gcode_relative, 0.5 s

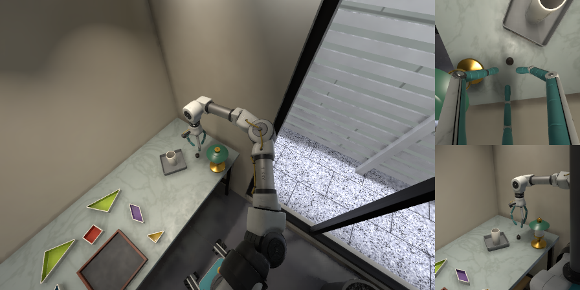R 641 -415 117, -1 0 -100, 86 -51 -1, 47, tips 0 -30 199, 26 15 200, -26 15 200. Base. Camera 131 -62 976, 41 -42 -81, -72 -70 0

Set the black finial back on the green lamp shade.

G91 G1 X5.0 Y8.4 Z-26.9 A0.0 B0.2 C3.7 S46.4
